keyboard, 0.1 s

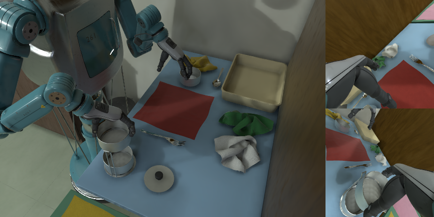R -157 606 516, 2 100 -2, 100 -2 10, 96, tips 14 -11 123, 21 104 124, 4 103 125. L 39 578 794, 0 100 0, -91 0 41, 96, tips 15 12 123, 21 -106 124, 4 -106 125. Base. Camera 1582, 0 70 72, 100 0 0

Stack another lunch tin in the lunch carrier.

R> f4 x12
